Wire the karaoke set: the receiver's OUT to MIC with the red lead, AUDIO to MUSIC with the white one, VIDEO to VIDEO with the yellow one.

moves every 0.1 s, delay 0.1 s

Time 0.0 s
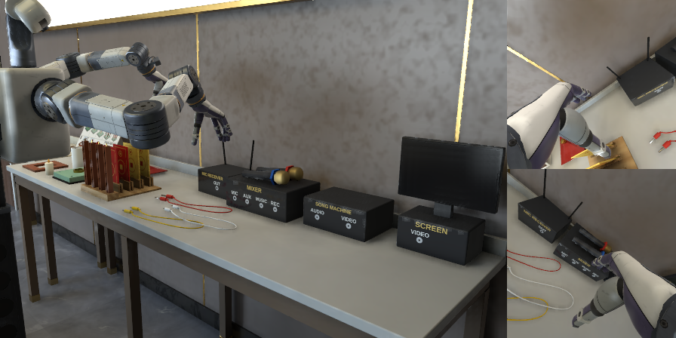C513 R465559611500600500569500572096t515488623i521606624m504606625r487607622l472604602e438534514 L411538710500600500431500428096t515512623i521394624m504394625r487393622l472396602e315500720

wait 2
Ri501500500r500489501l500498501
Ri502500500m501500500r500458494l502476507
Rm502500500r502436467l506446496
Rm502500500r503448447l507438468
Ri501500500r502476454l504461454
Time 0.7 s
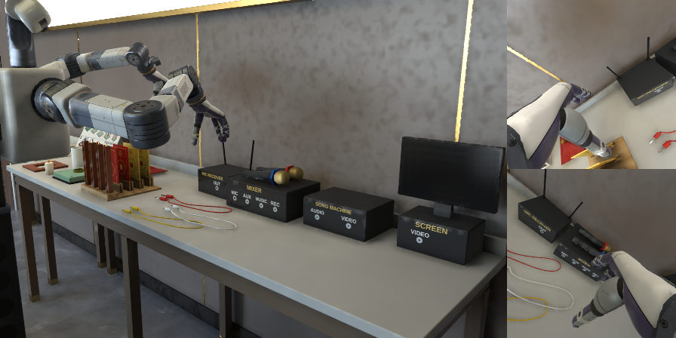C513 R465559611500600500569500572096t515488623i523605624m505606625r488565615l474579609e438534514 L411538710500600500431500428096t515512623i521394624m504394625r487393622l472396602e315500720

Rr501496475l501488464
Rr500500493l500500483
hold
Rr500500498l501500497
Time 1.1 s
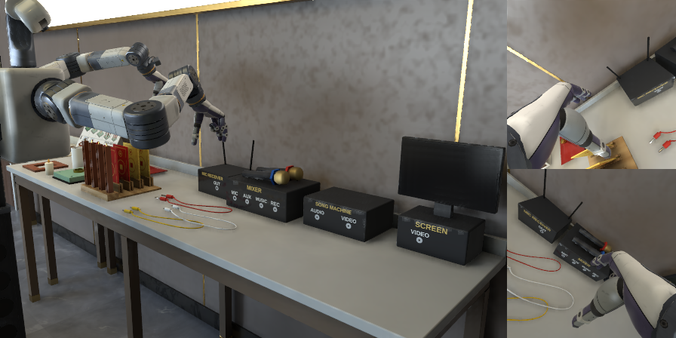C513 R465559611500600500569500572096t515488623i524605624m506606625r490540568l478539562e438534514 L411538710500600500431500428096t515512623i521394624m504394625r487393622l472396602e315500720

Li501500500r500511501l500502501
Li502500500m501500500r500542494l502524507
Lm502500500r502564467l506554496
Li502500500r503553448l507562468
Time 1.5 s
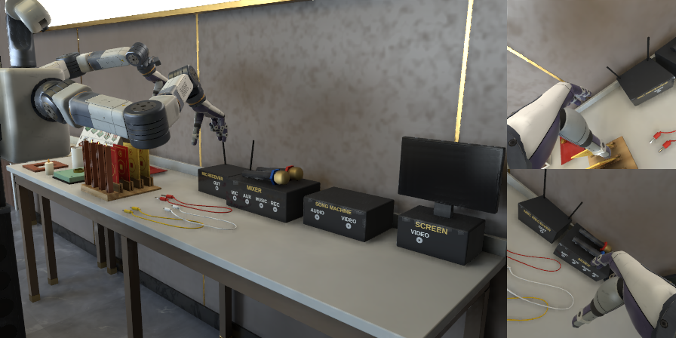C513 R465559611500600500569500572096t515488623i524605624m506606625r490540566l479539560e438534514 L411538710500600500431500428096t515512623i522395624m504394625r487421621l473409608e315500720

Lr502525453l504539454
Lr501504475l502513462
Ll500499483
Lr500499497
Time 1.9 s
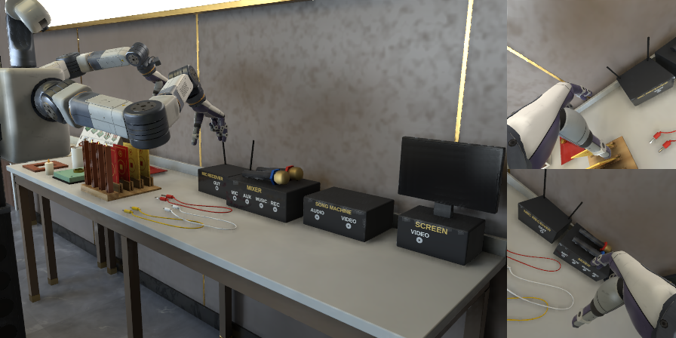C513 R465559611500600500569500572096t515488623i524605624m506606625r490540566l479539560e438534514 L411538710500600500431500428096t515512623i524395624m506394625r490460568l478461563e315500720

R500499500 L500499500r500500498
Re501507502 Lr500500499l501500499e500502499
Re503515505 Le500505498
Re504521507 Le501509498
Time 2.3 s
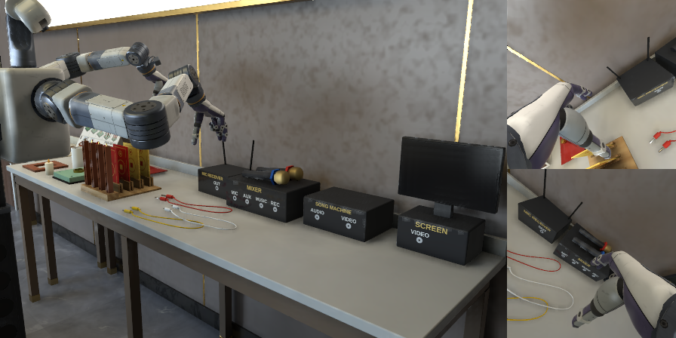C513 R465558611500600500569500572096t515488623i524605624m506606625r490540566l479539560e439535514 L411538710500600500431500428096t515512623i524395624m506394625r490460566l478461560e315500720

Re505524509 Le501509497
Re506525511 Le501510496
Re507525512 Le501511496
Re507523511 Le501510497
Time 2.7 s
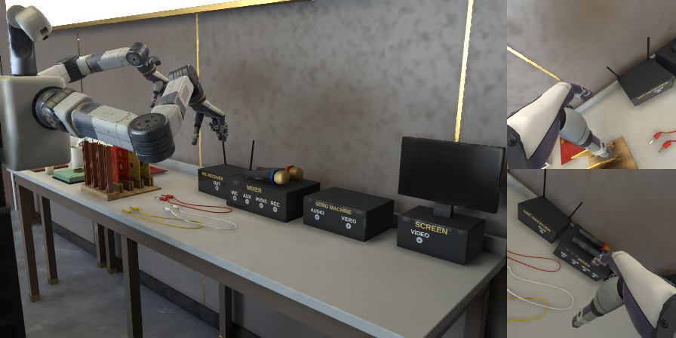C513 R465559611500600500569500572096t515488623i524605624m506606625r490540566l479539560e441546519 L411538710500600500431500428096t515512623i524395624m506394625r490460566l479461560e316505718

R500500500e505518510 L500500500e501508497
R500501500e504513507 Le501506498
Re502507503
hold
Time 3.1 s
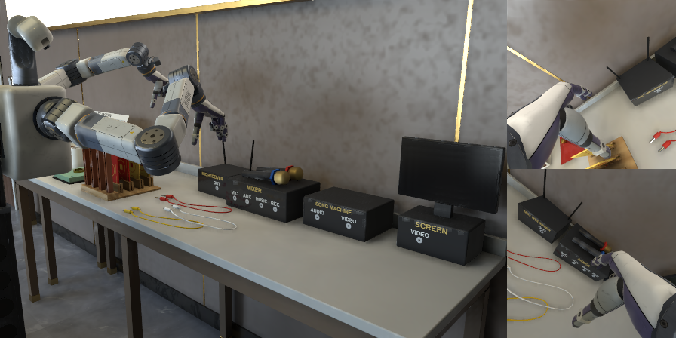C513 R465559611500600500569500572096t515488623i524605624m506606625r490540566l479539560e443552522 L411538710500600500431500428096t515512623i524395624m506394625r490460566l479461560e316508718

hold
hold
R500501501
R498501503501500502500
R495502507503500504500
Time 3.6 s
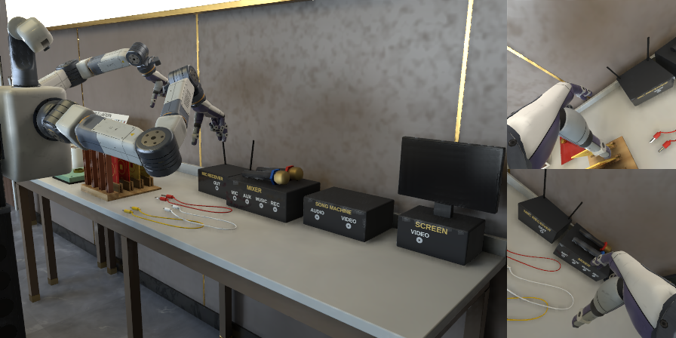C513 R465559611500600500569500572096t515488623i524605624m506606625r490540566l479539560e443552522 L411538710500600500431500428096t515512623i524395624m506394625r490460566l479461560e316508718

R490503512506501507500e500501500
R485505517508501511500e501501502
R481505521510501515500e501502502
R477505525512502518500e501504503
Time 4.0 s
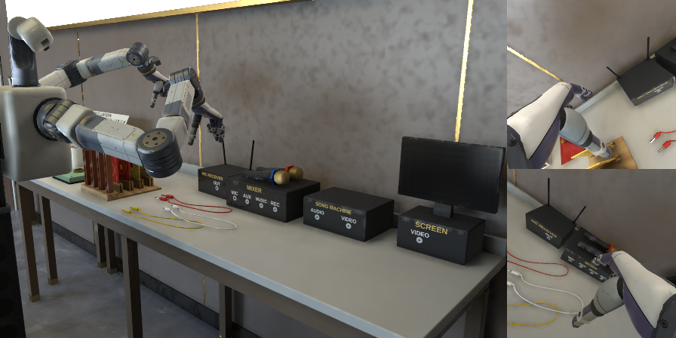C513 R459560617488599509570502572096t515488623i524605624m506606625r490540566l479539560e444553523 L411538710500600500431500428096t515512623i524395624m506394625r490460566l479461560e316508718

R472503529513503523500e502504505
R467501531514504527500e502505506
R465497532514505532500e502506505
R462493533514507537500e502506507
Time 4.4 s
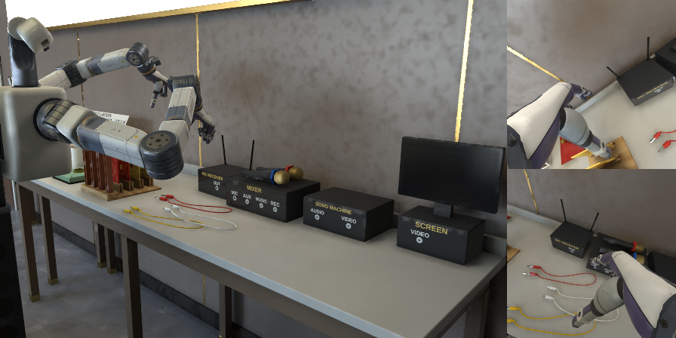C513 R448561628462589525571511570096t515488623i524605624m506606625r490540566l479539560e444555525 L411538710500600500431500428096t515512623i524395624m506394625r490460566l479461560e316508718

R462488533513508542500e503505509
R462483533511509547500e503506509
R466479532508511552500e503507510
R472474531505512557500e503507511
